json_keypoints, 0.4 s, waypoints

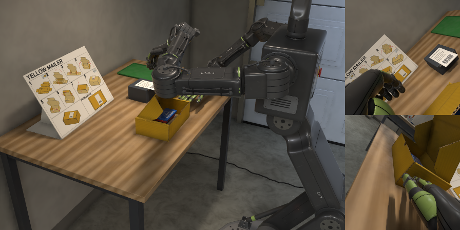R 464 -265 804, 7 23 -97, 32 92 24, 30, tips 56 104 74, 27 143 97, 5 154 101, -18 145 98, -40 122 85. L 535 -28 1074, 11 -4 -99, -96 26 -12, 62, tips 15 -8 124, 21 -85 125, 4 -85 125, -13 -86 122, -27 -88 109. Base. Camera -127 1270 1655, 37 -79 -48, -90 -43 1
{"right": {"points": [456.0, -291.7, 920.3, 456.3, -287.6, 797.8, 472.2, -241.8, 809.6], "thumb": [55.6, 103.8, 74.1], "index": [26.6, 143.5, 97.2], "middle": [4.9, 153.8, 101.1], "ring": [-17.5, 144.9, 97.6], "little": [-40.0, 122.4, 84.9]}, "left": {"points": [521.0, -23.1, 1193.5, 495.4, -17.3, 1069.5, 573.8, -38.2, 1079.2], "thumb": [15.0, -8.2, 124.4], "index": [20.6, -85.1, 125.3], "middle": [3.7, -84.8, 125.1], "ring": [-12.7, -86.1, 122.0], "little": [-27.2, -87.5, 109.3]}, "base": [0.0, 0.0, 0.000]}

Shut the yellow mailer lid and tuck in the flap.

{"right": {"points": [454.9, -280.9, 919.6, 455.3, -276.9, 797.1, 471.1, -231.0, 808.8], "thumb": [56.2, 103.6, 74.1], "index": [26.7, 143.6, 97.1], "middle": [4.8, 153.4, 101.7], "little": [-40.0, 122.0, 85.4]}, "left": {"points": [520.9, -23.1, 1193.4, 495.1, -17.2, 1069.4, 573.8, -38.2, 1079.2], "thumb": [14.8, -8.0, 124.4], "index": [20.6, -85.2, 125.3], "middle": [3.7, -85.0, 125.2], "ring": [-12.7, -86.2, 122.0], "little": [-27.8, -87.1, 109.3]}, "base": [0.0, -0.1, 0.000]}
